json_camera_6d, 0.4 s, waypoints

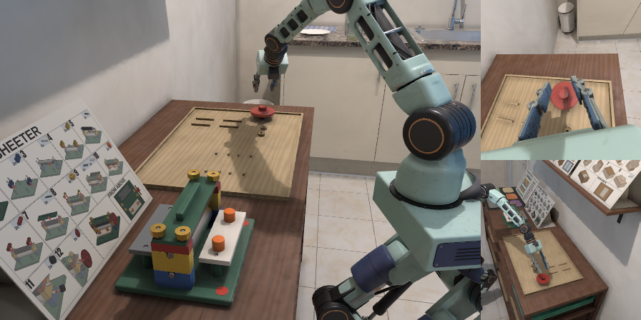R 89 -268 1502, -10 35 93, 99 -7 13, 49. Base. Camera 548, -1 -90 -44
{"arm": {"position": [0.089, -0.268, 1.502], "rotation": [-0.112, -0.933, 0.342, 0.989, -0.070, 0.133], "gripper": 0.049}, "base": [0.000, 0.000, 0.000]}

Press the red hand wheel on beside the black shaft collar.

{"arm": {"position": [0.090, -0.262, 1.514], "rotation": [-0.112, -0.942, 0.317, 0.989, -0.073, 0.131], "gripper": 0.049}, "base": [0.000, 0.000, 0.000]}
